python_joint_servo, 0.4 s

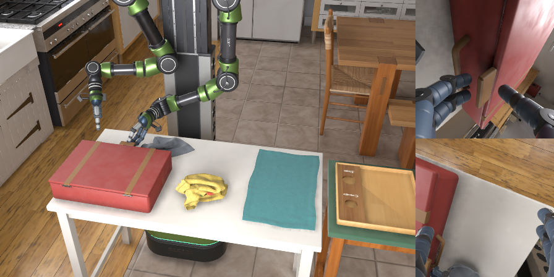R joints 70 -32 124 49 -93 85, 242 -361 137, 17 0 -99, -89 -42 -15, 126, tips 0 -75 146, 12 74 147, -12 74 147. L joints -82 -7 76 -103 -66 -50, 324 -169 101, 70 -42 -58, 64 0 77, 33, tips 0 26 145, 12 -25 147, -12 -25 147. Torso joints 748. Base. Camera 1875 528 1232, -81 -18 -56, -21 98 -1
right.servo_j([1.228, -0.551, 2.162, 0.858, -1.614, 1.486])
right.gripper.move(0.126)
right.move_thumb(0.000, -0.075, 0.146)
right.move_index(0.012, 0.074, 0.147)
right.move_middle(-0.012, 0.074, 0.147)
left.servo_j([-1.425, -0.123, 1.329, -1.803, -1.148, -0.867])
left.gripper.move(0.033)
left.move_thumb(0.000, 0.026, 0.145)
left.move_index(0.012, -0.025, 0.147)
left.move_middle(-0.012, -0.025, 0.147)
torso.move(0.748)
base.move(0.000, 0.000, 0.000)

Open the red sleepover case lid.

left.servo_j([-1.350, -0.074, 1.265, -1.846, -1.084, -0.832])
left.gripper.move(0.034)
left.move_index(0.012, -0.025, 0.146)
left.move_middle(-0.012, -0.025, 0.146)
